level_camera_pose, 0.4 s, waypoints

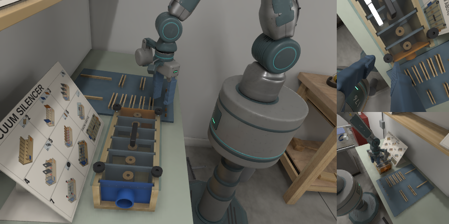R 24 433 700, -1 100 0, -70 -1 71, 44. Base. Camera 621, 8 58 81, 99 -14 0
R506608425499600500430499571044 B500500500

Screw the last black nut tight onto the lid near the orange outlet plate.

R509593425499600500430499572044
